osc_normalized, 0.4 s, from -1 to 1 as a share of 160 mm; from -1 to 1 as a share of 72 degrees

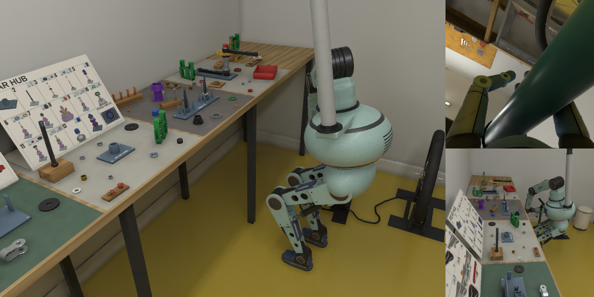R -88 -401 504, -100 3 2, -3 -100 4, 18, tips 0 -17 147, 15 9 147, -15 7 147. Base. Camera -497 1320 1428, 53 -69 -50, -81 -59 -4

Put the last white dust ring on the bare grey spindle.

[-0.041, -0.141, -0.025, 0.023, -0.011, 0.120, 0.74, 0.000, 0.000, 0.000, 0.007, -0.007, -0.007, -0.006, 0.009, 0.001, 0.000, 0.000, 0.000]
